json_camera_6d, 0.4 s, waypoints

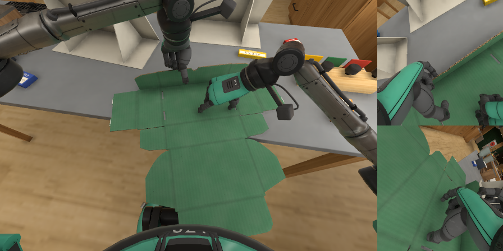R 86 -54 454, -3 26 97, -99 11 -6, 56, tips 15 -1 124, 16 96 125, 6 44 74, -10 41 66, -21 39 60. L -13 -148 444, 6 73 68, 14 67 -73, 38, tips 15 -11 112, 15 -85 114, 6 -43 74, -10 -40 66, -21 -39 60. Base. Head 0 47. Camera 394, 0 -46 -89
{"right": {"position": [0.086, -0.054, 0.454], "rotation": [0.126, 0.959, -0.253, -0.992, 0.115, -0.057], "gripper": 0.056, "thumb": [0.015, -0.001, 0.124], "index": [0.016, 0.096, 0.125], "middle": [0.006, 0.044, 0.074], "ring": [-0.010, 0.041, 0.066], "little": [-0.021, 0.039, 0.060]}, "left": {"position": [-0.013, -0.148, 0.444], "rotation": [0.988, -0.140, 0.066, 0.144, 0.668, -0.730], "gripper": 0.038, "thumb": [0.015, -0.011, 0.112], "index": [0.015, -0.085, 0.114], "middle": [0.006, -0.043, 0.074], "ring": [-0.010, -0.040, 0.066], "little": [-0.021, -0.039, 0.060]}, "base": [0.000, 0.000, 0.000], "head": [0.001, 0.819]}

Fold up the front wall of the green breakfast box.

{"right": {"position": [0.088, -0.044, 0.470], "rotation": [0.151, 0.950, -0.273, -0.989, 0.141, -0.054], "gripper": 0.041, "thumb": [0.016, 0.003, 0.125], "index": [0.024, 0.096, 0.126], "middle": [0.006, 0.044, 0.074], "ring": [-0.010, 0.041, 0.065], "little": [-0.021, 0.039, 0.059]}, "left": {"position": [-0.029, -0.108, 0.448], "rotation": [0.988, -0.141, 0.068, 0.145, 0.655, -0.741], "gripper": 0.036, "thumb": [0.015, -0.011, 0.112], "index": [0.016, -0.080, 0.113], "middle": [0.006, -0.044, 0.075], "ring": [-0.010, -0.040, 0.066], "little": [-0.021, -0.039, 0.060]}, "base": [0.000, 0.000, 0.000], "head": [0.003, 0.818]}
